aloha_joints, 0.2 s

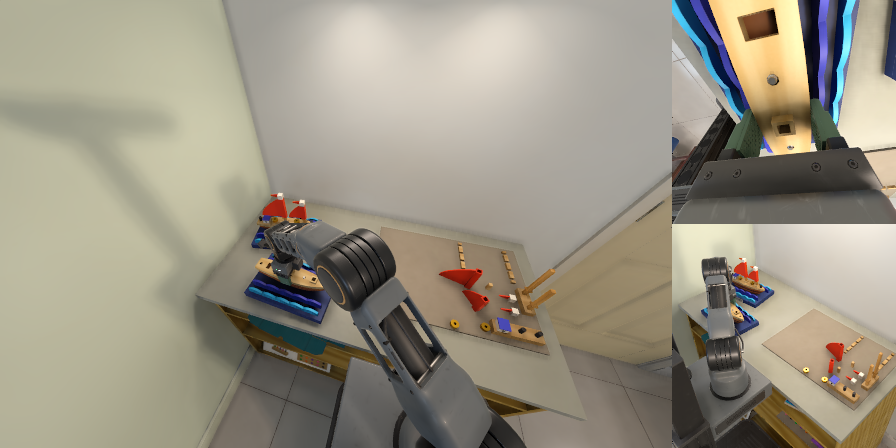R joints -55 50 78 0 52 -30, 375 451 895, 0 0 -100, 100 -7 0, 58. Torso joints 526. Base. Camera 18 189 1555, 67 19 -71, 27 -96 0
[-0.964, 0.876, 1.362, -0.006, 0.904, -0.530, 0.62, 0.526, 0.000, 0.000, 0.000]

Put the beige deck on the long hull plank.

[-0.963, 0.885, 1.362, -0.006, 0.894, -0.531, 0.52, 0.526, 0.000, 0.000, 0.000]
